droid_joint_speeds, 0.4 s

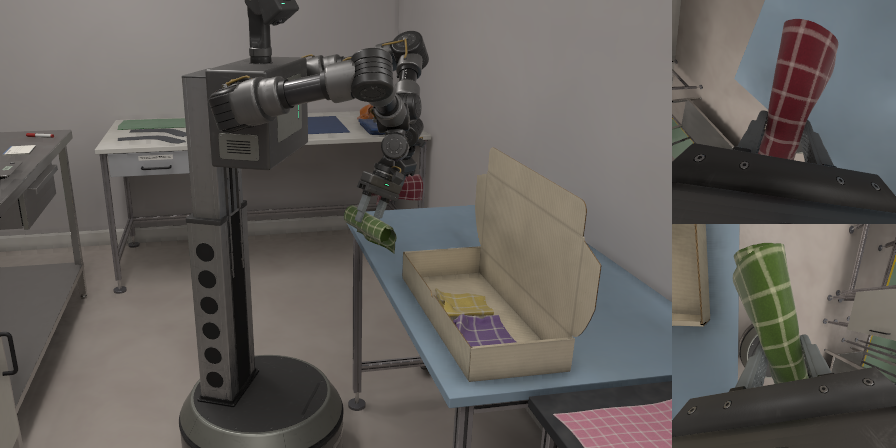R joints 108 7 -126 109 -72 25 47, 408 -182 175, -28 -33 -90, -62 -65 44, 45. L joints 108 5 -126 108 -71 26 50, 410 174 176, -28 34 -90, 65 -62 -44, 45. Torso joints 789. Base. Camera 778 -1844 776, -25 91 -34, 96 26 -1

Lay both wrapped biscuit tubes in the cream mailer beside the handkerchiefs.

[0.00, 0.00, 0.00, 0.00, 0.00, 0.00, 0.00, 0.63, 0.00, 0.00, 0.00, 0.00, 0.00, 0.00, 0.00, 0.64, 0.000, 0.000, 0.000, -0.068]
